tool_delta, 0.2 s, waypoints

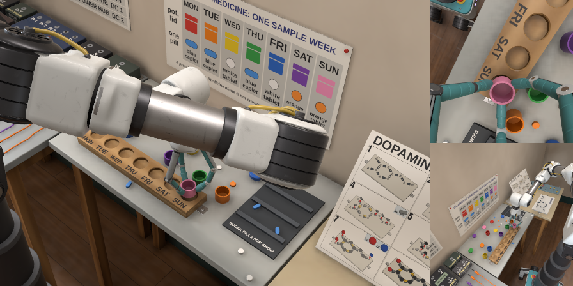R -43 951 863, 0 100 0, 65 0 76, 32, tips 0 -21 198, 20 12 199, -20 12 199. Base. Camera 1805, 2 68 73, 100 -2 0

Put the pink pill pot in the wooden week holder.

R498499510500500500485t500515496i477489491m522489492 B500500500
